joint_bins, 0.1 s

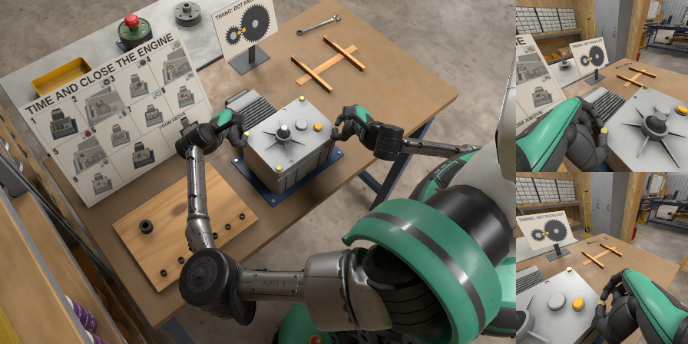R joints 1 24 -46 125 -29 -91 118, 393 -97 1006, 50 28 -82, 50 -87 0, 2, tips 20 34 107, 19 57 108, 7 45 63, -10 42 56, -22 42 51. L joints 50 41 -64 77 99 -44 -4, 519 90 1004, -28 -50 -82, -87 49 0, 2, tips 17 -34 106, 19 -58 108, 7 -45 63, -10 -42 56, -22 -41 51. Torso joints 440. Base. Camera 5 471 1926, 39 -32 -87, -63 -78 0

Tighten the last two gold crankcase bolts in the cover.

134 114 126 115 117 110 139 0 128 128 128 128 128 128 128 128 128 127 129 127 128 128 128 136 113 129 101 137 103 97 0 128 128 128 128 128 128 128 128 128 128 128 128 128 128 128 128 128 128 128
